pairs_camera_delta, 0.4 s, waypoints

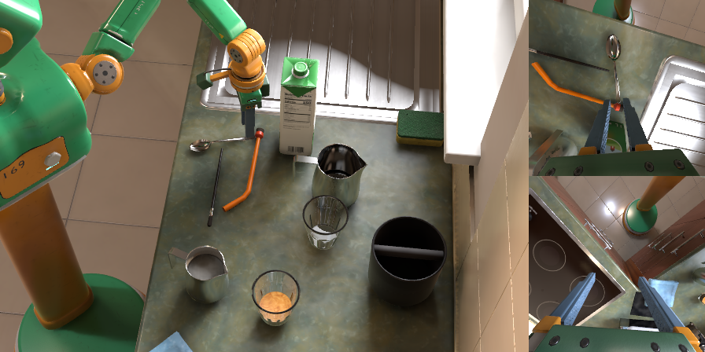R -458 238 1300, 0 55 83, 78 -52 35, 80. L -33 -102 1776, 0 57 82, -24 -80 55, 23. Camera 1472, 0 -55 -83

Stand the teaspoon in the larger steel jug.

R: position x=+0 y=+0 z=+0 | L: position x=+1 y=+20 z=+34 rotation rx=-0.1 ry=+0.6 rz=+0.2
